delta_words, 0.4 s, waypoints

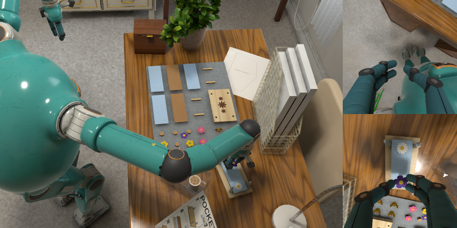R 295 1185 562, 0 100 -1, -91 0 -42, 22, tips 0 -19 145, 12 21 146, -12 19 146. L -372 951 960, -1 100 0, 51 0 -86, 14, tips 0 16 146, 12 -14 147, -12 -14 147. Base. Camera 1271, 4 84 54, 100 -5 0

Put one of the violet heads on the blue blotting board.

R right 2 down 2 near 2 tipaway 0 close 15t500512496i500492498m500490497 L right 0 open 1t500501500i500499500m500499500 B500500500
